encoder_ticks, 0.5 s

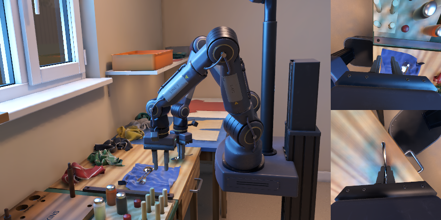R joints -28 43 -9 122 -30 26 -4, 352 -81 781, 0 0 -100, -81 59 0, 5. L joints 35 13 28 123 -35 48 -74, 348 290 882, 0 0 -100, 100 0 0, 28. Torso joints 467. Base. Camera 41 1355 1353, 25 -94 -23, -97 -25 -4
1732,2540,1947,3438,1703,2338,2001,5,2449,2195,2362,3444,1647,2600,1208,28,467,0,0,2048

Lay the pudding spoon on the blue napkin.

1720,2496,1968,3431,1717,2393,1992,3,2449,2195,2362,3444,1647,2600,1209,28,466,0,0,2048
